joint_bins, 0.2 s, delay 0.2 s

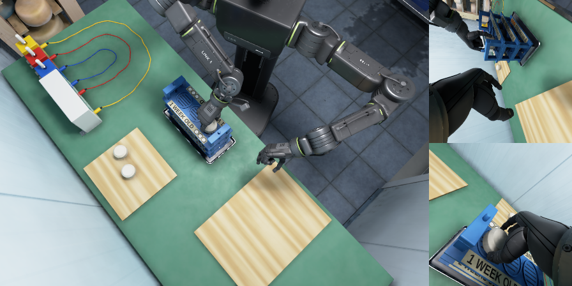R joints 137 2 -124 108 95 -67 118, 471 21 191, 0 0 -100, 93 -37 0, 32, tips 13 9 104, 13 71 105, 5 37 54, -8 35 49, -18 34 44. L joints 112 77 -106 114 111 -42 -73, 518 259 207, 64 1 -76, 0 100 1, 30, tips 13 -10 104, 13 -68 106, 5 -37 62, -8 -34 56, -18 -32 50. Torso joints 666. Base. Camera 762 177 1123, -25 -11 -96, -45 89 1

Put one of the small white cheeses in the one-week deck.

128 128 128 128 128 128 127 56 128 123 128 128 132 128 128 128 128 128 128 128 128 128 128 128 128 128 128 128 128 128 96 128 128 128 128 128 128 128 128 128 128 128 128 128 128 128 128 128 128 128
